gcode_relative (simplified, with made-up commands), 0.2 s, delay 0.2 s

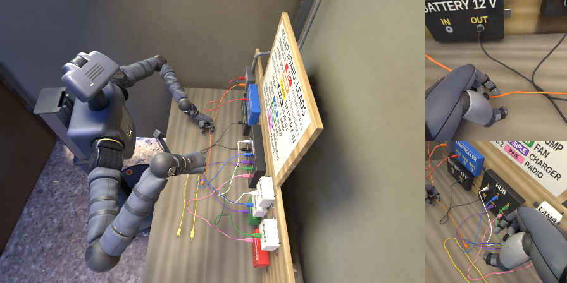R 386 -287 362, -7 25 -97, 96 26 0, 24, tips 15 20 125, 15 74 125, 7 43 74, -10 40 66, -21 39 60. L 515 100 15, 8 -51 -86, -98 -17 1, 14, tips 16 -26 125, 15 -66 125, 6 -43 74, -10 -40 66, -21 -39 59. Base. Camera 365 -692 1116, 13 55 -83, 99 -16 5

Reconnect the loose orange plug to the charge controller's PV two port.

T1 G91 G1 X0.0 Y0.0 Z0.0 A0.0 B0.0 C0.0 S23.4
T2 G91 G1 X-3.8 Y1.8 Z0.1 A0.0 B0.0 C-0.5 S15.5
T2 M100 (thumb) 0.1 -1.8 -0.2
